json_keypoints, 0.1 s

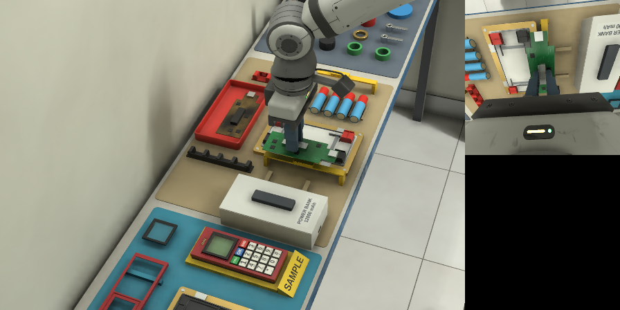R 625 98 63, -1 1 -100, 8 100 1, 13. Camera 387 948 896, 28 -66 -70, -95 -32 -7
{"arm": {"points": [625.8, 97.1, 183.3, 623.3, 81.8, 63.1, 626.0, 114.4, 63.4]}}

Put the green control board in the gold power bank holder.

{"arm": {"points": [617.9, 50.7, 174.0, 615.5, 40.8, 54.0, 617.1, 60.7, 54.0]}}
